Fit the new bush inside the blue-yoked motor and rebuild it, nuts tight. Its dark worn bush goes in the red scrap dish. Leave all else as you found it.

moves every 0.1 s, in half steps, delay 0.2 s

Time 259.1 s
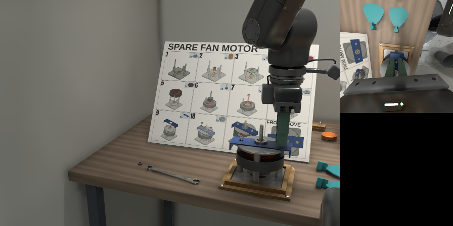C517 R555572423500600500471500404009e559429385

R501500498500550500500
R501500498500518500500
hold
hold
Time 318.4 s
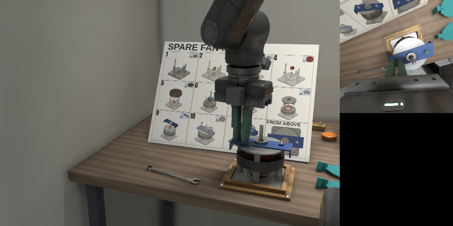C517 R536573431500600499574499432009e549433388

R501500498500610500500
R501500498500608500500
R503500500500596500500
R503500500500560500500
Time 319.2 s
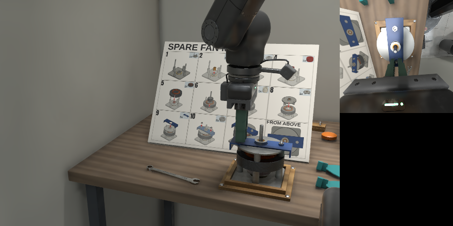C517 R536573431500600500466500406009e549433388

hold
hold
hold
hold
R503480500
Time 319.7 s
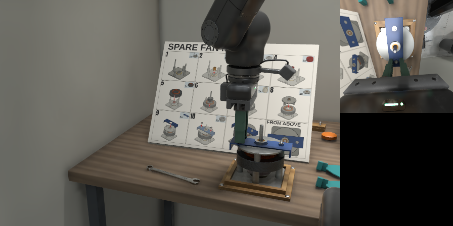C517 R536573431500600500465500406018e549433388

R501462498500496500500
R496464499500476500500
R488478499500458500510
R484490500500452500500
R482498501500448500500
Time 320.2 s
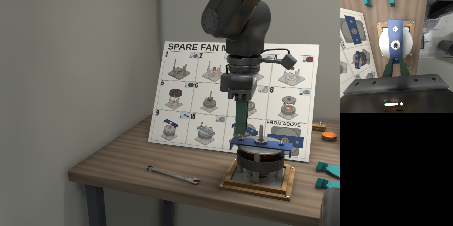C517 R536567431500600500472500404018e552431384

R473508502500432500500
R464516500500416500500
R454522500500406500500
R448526502499402502500
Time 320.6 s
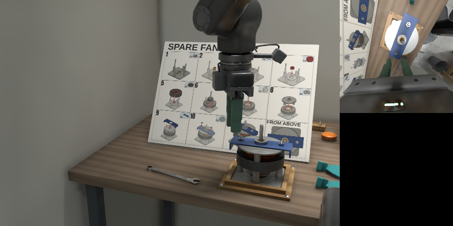C517 R532566431500600500507500400028e550431383

R446530504499400502500
R446530504502400501500
R445530502502400501500
R445530502500400500500
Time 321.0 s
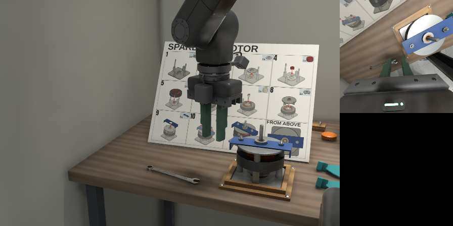C517 R520573432501600499577499436028e541436387

R448530502500400500500
R450530502499402502500
R460528502499412502500
R469524501500422500500
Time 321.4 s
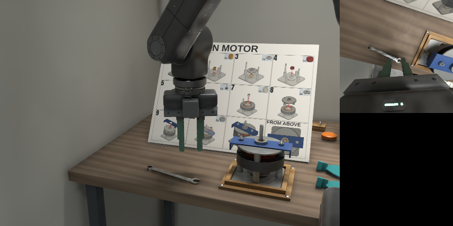C517 R509579432501600500600499497028e531442389

R477524500502434501500
R483526499502446501500
R489526501500452500500
R494526501500458500500
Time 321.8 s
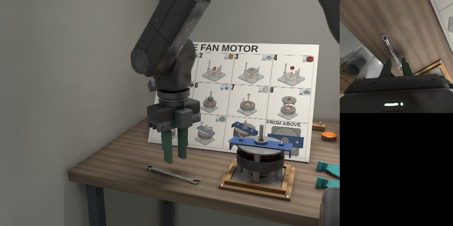C517 R500586433501600500578499562028e525448392

R497516500500474500500
hold
hold
hold
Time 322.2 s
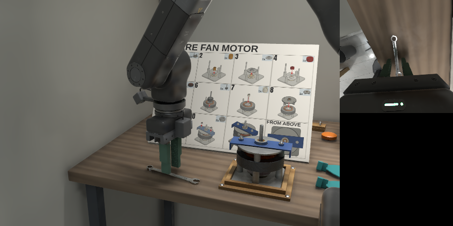C517 R498591433501600500557499582028e521452393

hold
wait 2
R503508500
R504518501
R504518501
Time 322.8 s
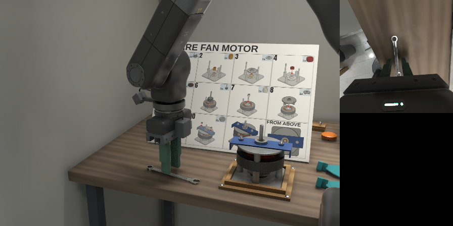C517 R498591433501600500556499583028e521452393

R503512500
R501506498
hold
hold
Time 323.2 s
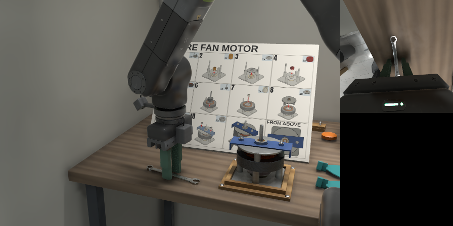C517 R498595433501600500556499583028e519454395

R501498498499500502472
hold
hold
hold
hold
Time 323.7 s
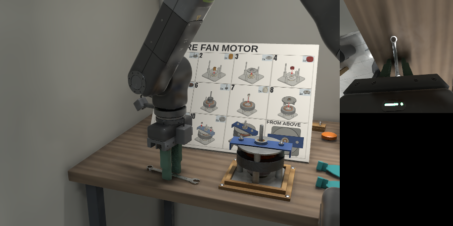C517 R498595433500600500556500583028e520454395

hold
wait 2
R507476501
R515452504
R531432509502498501500
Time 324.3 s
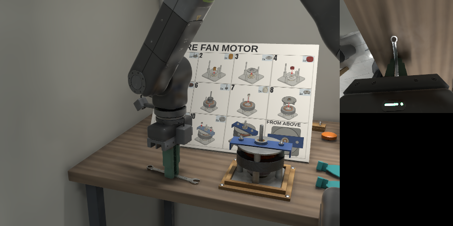C517 R498595433500600500556500583009e520454395

R547422514
R559420518500498500500
R562426521
R558438520500498497500
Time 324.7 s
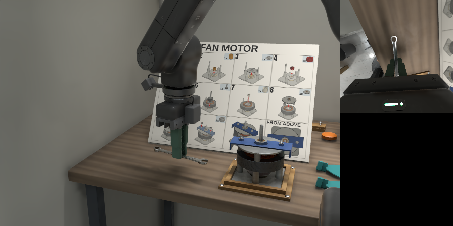C517 R503584435500600500556500583009e530444391

R550456517
R534486509500498500500
R519514505
R509526502
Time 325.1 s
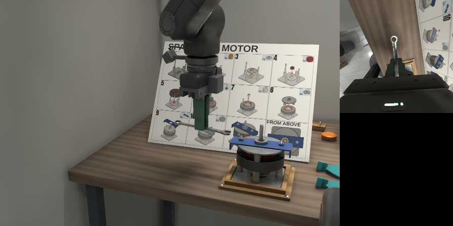C517 R516568440500600500555500584009e542436388

R503524500
R501512498
R501504498
hold
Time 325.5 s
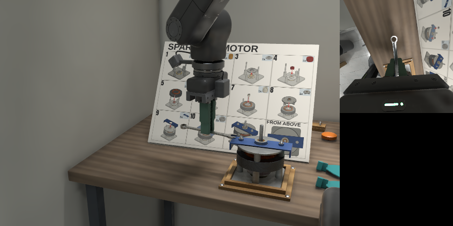C517 R519572440500600500554500584009e541438391

hold
R501498498
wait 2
R504498498
R505498497
R509498495
